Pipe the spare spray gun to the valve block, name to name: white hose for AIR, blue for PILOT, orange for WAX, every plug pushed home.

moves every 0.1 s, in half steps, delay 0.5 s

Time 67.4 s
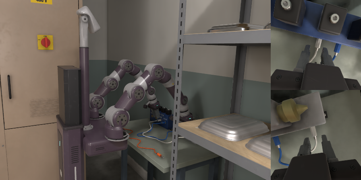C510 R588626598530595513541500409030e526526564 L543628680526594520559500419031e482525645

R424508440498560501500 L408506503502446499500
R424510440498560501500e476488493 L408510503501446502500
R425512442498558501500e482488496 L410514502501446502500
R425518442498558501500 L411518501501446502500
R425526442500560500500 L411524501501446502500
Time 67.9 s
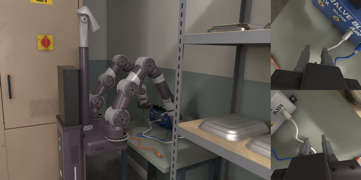C510 R569625582533594496489500401030e514518560 L521627680515594530589500455031e473518641

R430530446500556500500 L417528499502448499500
R444528456499540503500 L434526500502462499500
R460520471499524503500 L456518501501478502500
R478510485 L477510500
R494502494500502500500
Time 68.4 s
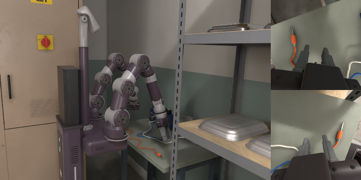C510 R547629565526594478434500425033e506515558 L494631681497594534600500509034e467516642

L499498498500500500500
L499498498
R497502499 L497502499
R498518494500502500500 L494516502500504500500
R499532492 L493530505500506500500
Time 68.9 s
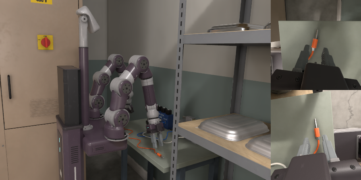C510 R537634557519594472417500445033e506516558 L481636681489594532595500533034e466518645

R500536489500502500500 L494536506
R503534490 L494532508501502497500
R503526490 L496522508501502497500
R502516493 L498514505
R501508496 L498508501
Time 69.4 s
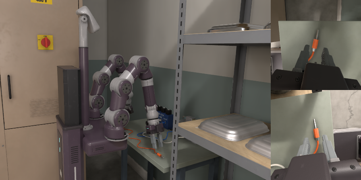C510 R537636556518594471416500445033e507517559 L481638681489594532595500532034e467519646

Re497506497 L497504499
Le503498503
hold
hold
R498500501500500500466 L497498499500500500466
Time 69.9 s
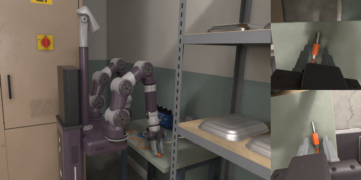C510 R538645554518594471416500446033e513524561 L480646683490594533596500529034e470525650

hold
R499498498
hold
hold
hold
